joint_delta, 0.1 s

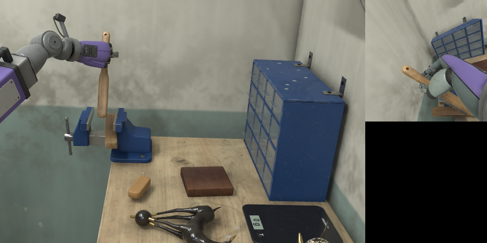R joints -16 113 26 -26 -43 99, 720 156 1199, 74 56 -38, 61 -79 4, 15, tips 15 33 121, 24 63 123, 6 63 122, -8 29 64, -17 31 56. Torso joints 563. Camera -183 -943 1554, 71 60 -37, 67 -74 6

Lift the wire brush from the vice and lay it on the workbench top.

R483500490353452612485t505531485i498482494m499483492r500500499l500500501
